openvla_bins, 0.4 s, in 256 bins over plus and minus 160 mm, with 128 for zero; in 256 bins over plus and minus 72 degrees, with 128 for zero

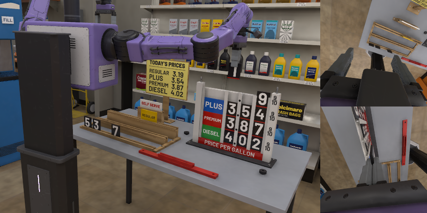R 328 -186 1244, -6 96 26, -57 18 -80, 5. L -312 -456 1625, -4 96 26, 91 14 -39, 94. Base. Camera 558, 4 -96 -26

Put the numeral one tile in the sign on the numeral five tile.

162 156 132 128 128 128 15 128 128 128 128 128 128 255 128 128 128
